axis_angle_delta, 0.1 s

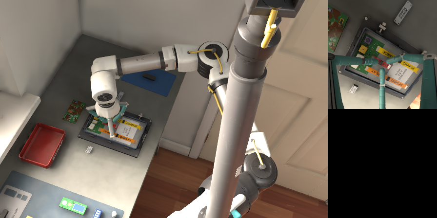R 585 -75 779, 4 -12 -99, -83 -55 3, 22, tips 0 -18 167, 15 9 168, -15 9 167. Camera -29 344 2037, 37 -42 -83, -62 -77 11

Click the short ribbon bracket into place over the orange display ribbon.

position: -0.2 0.8 1.3; rotation: 0.14 -0.09 -0.99 6.1; gripper: 2.2; thumb: 0.0 0.0 0.0; index: 0.0 0.0 0.0; middle: 0.0 0.0 0.0
